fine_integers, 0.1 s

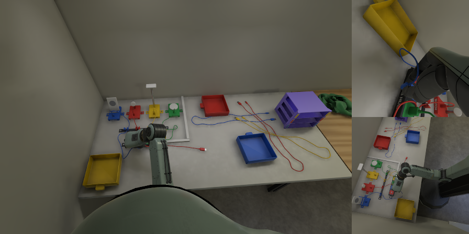R 581 50 44, 32 -8 -94, 28 96 2, 0, tips 20 42 149, 22 67 151, 8 53 79, -13 50 70. Base. Head -17 51. Camera 102 -22 848, 60 -18 -78, -29 -96 0
58126,5032,4426,3992,27798,-424,0,1988,4182,14899,2173,6655,15079,811,5316,7923,-1334,5038,7027,0,0,0,-2980,8988

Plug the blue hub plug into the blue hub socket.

58145,5029,4423,3992,27795,-425,25,1968,4788,14724,2307,6123,14943,812,5314,7876,-1336,5034,6980,-18,0,0,-2953,8981
